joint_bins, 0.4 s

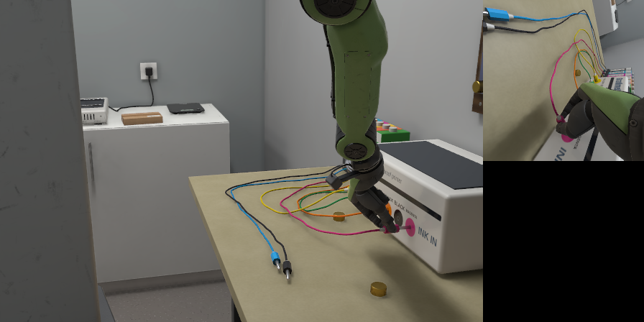R joints -52 60 67 -13 44, 77 -687 63, -37 -50 -78, 93 -18 -32, 3, tips 15 36 125, 15 62 125, 7 45 65, -10 42 58. Torso joints 901. Base. Camera -643 -54 461, 87 -40 -28, -42 -91 -1

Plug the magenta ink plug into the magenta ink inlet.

130 128 125 131 127 0 129 132 126 128 125 127 128 128 128 128 128 128 128 128 128 128
